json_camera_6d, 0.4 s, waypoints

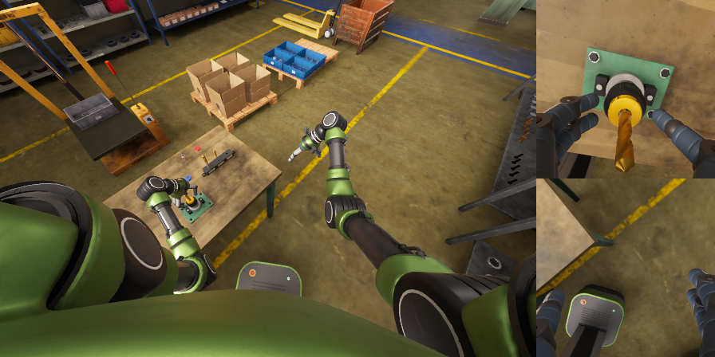R 180 -109 885, -3 39 92, 97 -22 13, 126, tips 0 -75 146, 12 74 147, -12 74 147. L -385 101 876, 0 50 86, 58 -70 41, 56, tips 0 37 145, 12 -36 147, -12 -36 147. Camera 919, 0 -51 -86
{"right": {"position": [0.180, -0.109, 0.885], "rotation": [-0.248, -0.894, 0.373, 0.968, -0.216, 0.126], "gripper": 0.126, "thumb": [0.000, -0.075, 0.146], "index": [0.012, 0.074, 0.147], "middle": [-0.012, 0.074, 0.147]}, "left": {"position": [-0.385, 0.101, 0.876], "rotation": [-0.814, -0.501, 0.293, 0.581, -0.703, 0.411], "gripper": 0.056, "thumb": [0.000, 0.037, 0.145], "index": [0.012, -0.036, 0.147], "middle": [-0.012, -0.036, 0.147]}}

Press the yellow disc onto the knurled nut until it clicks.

{"right": {"position": [0.180, -0.109, 0.885], "rotation": [-0.247, -0.894, 0.374, 0.968, -0.215, 0.126], "gripper": 0.126, "thumb": [0.000, -0.075, 0.146], "index": [0.012, 0.074, 0.147], "middle": [-0.012, 0.074, 0.147]}, "left": {"position": [-0.385, 0.098, 0.871], "rotation": [-0.814, -0.501, 0.294, 0.581, -0.703, 0.411], "gripper": 0.060, "thumb": [0.000, 0.039, 0.145], "index": [0.012, -0.038, 0.147], "middle": [-0.012, -0.038, 0.147]}}
